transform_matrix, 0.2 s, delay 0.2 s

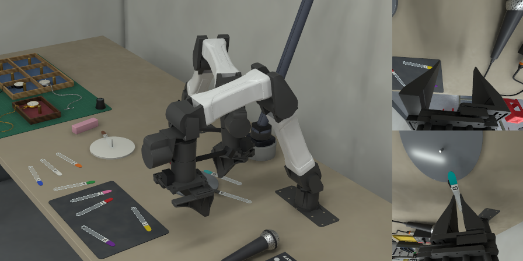R 226 127 59, -4 16 -99, -89 -46 -4, 12. L 399 293 109, -2 -3 -100, 7 100 -4, 75. Camera 1101 1416 980, -47 -76 -45, -86 51 2
right matrix: 0.460 -0.887 -0.038 0.226 -0.873 -0.460 0.159 0.127 -0.159 -0.040 -0.986 0.059; gripper: 0.012
left matrix: -0.997 0.068 -0.019 0.399 0.069 0.997 -0.034 0.293 0.016 -0.035 -0.999 0.109; gripper: 0.075

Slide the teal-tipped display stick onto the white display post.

right matrix: 0.354 -0.935 -0.015 0.258 -0.919 -0.350 0.183 0.044 -0.176 -0.051 -0.983 0.096; gripper: 0.002
left matrix: -0.997 0.069 -0.019 0.398 0.069 0.997 -0.034 0.293 0.016 -0.035 -0.999 0.109
